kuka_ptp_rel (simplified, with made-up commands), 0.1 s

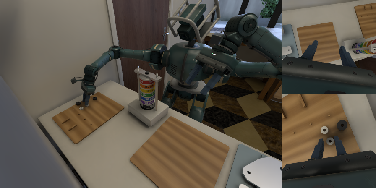R joints 108 73 -109 88 -101 68 39, 531 -499 43, 39 -16 -91, -37 -93 0, 31. L joints 118 42 -76 95 -78 87 23, 492 128 321, 47 -34 -81, -59 -81 0, 63. Torso joints 241. Base. Camera 914 168 573, -69 -43 -59, -50 86 -4

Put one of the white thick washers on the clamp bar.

R: PTP_REL {A1 -0.71, A2 0.00, A3 -0.16, A4 -0.23, A5 -0.18, A6 -0.86, A7 0.01}
